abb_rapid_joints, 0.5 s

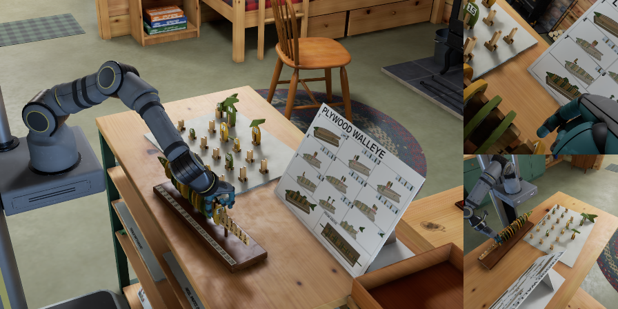R joints 37 55 -39 74 75 72 -101, 401 -392 90, 0 10 -99, 99 12 1, 32, tips 12 9 104, 13 70 105, 5 37 62. Torso joints 582. Base. Camera -118 -1549 1059, 36 76 -53, 90 -43 0
MoveAbsJ [37.2,54.9,-38.9,74.2,75.4,71.6,-101.2], vmax, fine, tool0;
g_MoveTo 31.7;
Set_thumb [12.4,8.9,104.3];
Set_index [12.7,69.6,105.3];
Set_middle [5.4,36.8,62.1];
Set_torso [581.7];
Set_base [0.0,0.0,0.0];

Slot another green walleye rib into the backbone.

MoveAbsJ [20.2,38.3,-43.9,92.8,73.3,56.5,-85.4], vmax, fine, tool0;
g_MoveTo 27.3;
Set_thumb [12.5,11.3,104.3];
Set_index [12.7,67.4,105.4];
Set_middle [5.4,36.8,62.2];
